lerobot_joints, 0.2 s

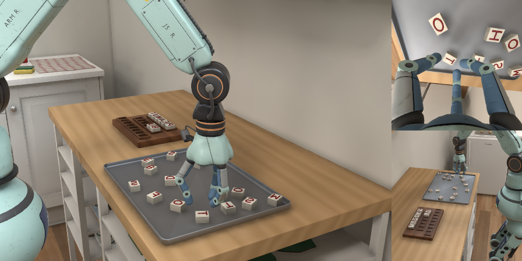R joints 29 31 109 5 37 -11, 405 -231 934, -1 1 -100, 93 -38 -1, 32, tips 0 -42 147, 13 8 147, -13 8 147. Torso joints 310. Base. Camera 1 -952 1377, 43 84 -33, 89 -46 -1
{"j1.pos": 29.4, "j2.pos": 30.6, "j3.pos": 108.8, "j4.pos": 4.9, "j5.pos": 36.9, "j6.pos": -11.0, "grip.pos": 22, "thumb_x.pos": 0.0, "thumb_y.pos": -41.6, "thumb_z.pos": 146.9, "index_x.pos": 13.1, "index_y.pos": 7.6, "index_z.pos": 146.6, "middle_x.pos": -13.1, "middle_y.pos": 7.7, "middle_z.pos": 146.7, "t1.pos": 310.1, "forward.pos": 0.0, "left.pos": 0.0, "turn_left.pos": 0.0}

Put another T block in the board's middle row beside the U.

{"j1.pos": 29.8, "j2.pos": 31.5, "j3.pos": 108.8, "j4.pos": 4.7, "j5.pos": 35.7, "j6.pos": -9.4, "grip.pos": 22, "thumb_x.pos": 0.0, "thumb_y.pos": -41.7, "thumb_z.pos": 146.8, "index_x.pos": 12.6, "index_y.pos": 7.6, "index_z.pos": 146.5, "middle_x.pos": -13.2, "middle_y.pos": 7.7, "middle_z.pos": 146.7, "t1.pos": 310.1, "forward.pos": -0.2, "left.pos": -0.2, "turn_left.pos": 0.0}
